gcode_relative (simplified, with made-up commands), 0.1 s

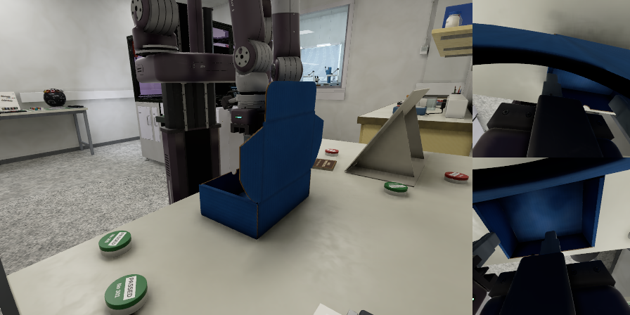R 399 -118 116, 0 0 -100, 25 -97 0, 0. L 375 12 94, 0 0 -100, 25 -97 0, 0. Base. Camera 809 -464 283, -77 57 -28, 59 80 -2

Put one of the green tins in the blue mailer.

T1 G91 G1 X0.0 Y0.0 Z0.0 A0.0 B0.0 C0.0 S0.3
T2 G91 G1 X-0.3 Y0.0 Z-3.4 A0.0 B0.0 C0.0 S0.3
